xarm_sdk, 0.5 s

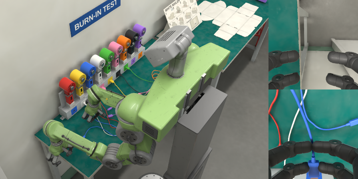R 500 37 87, 21 0 -98, -2 100 -1, 0, tips 18 -8 129, 18 6 128, -18 14 132, -18 -14 132. L 427 339 109, 0 0 -100, 0 100 0, 38, tips 18 27 131, 18 -27 131, -18 -27 130, -18 27 130. Base. Camera -352 795 1531, 40 -55 -73, -79 -61 3
right.set_servo_cartesian([500.3, 36.9, 87.2, -179.5, 11.9, -178.8])
right.set_gripper_position(0)
right.move_thumb(18.3, -7.6, 129.0)
right.move_index(18.4, 6.3, 128.4)
right.move_middle(-18.4, 14.2, 131.6)
right.move_ring(-18.4, -13.7, 131.7)
left.set_servo_cartesian([427.2, 339.0, 109.3, -179.9, 0.2, 179.9])
left.set_gripper_position(257)
left.move_thumb(18.1, 27.0, 131.1)
left.move_index(18.4, -27.1, 130.7)
left.move_middle(-18.4, -27.4, 130.3)
left.move_ring(-18.4, 27.3, 130.3)
base.move(0.0, 0.0, 0.0)

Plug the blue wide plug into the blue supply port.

right.set_servo_cartesian([561.7, 39.2, 18.8, -180.3, 10.9, -180.9])
right.move_thumb(18.3, -8.5, 129.5)
right.move_index(18.4, 7.2, 128.8)
right.move_middle(-18.4, 8.0, 128.5)
right.move_ring(-18.4, -7.5, 128.6)
left.set_servo_cartesian([426.9, 338.7, 109.5, -179.9, 0.2, 179.9])
left.set_gripper_position(259)
left.move_thumb(18.7, 27.8, 131.0)
left.move_index(18.4, -26.7, 130.5)
left.move_middle(-18.4, -27.9, 130.2)
left.move_ring(-18.4, 27.6, 130.2)
base.move(0.0, -0.1, 0.0)
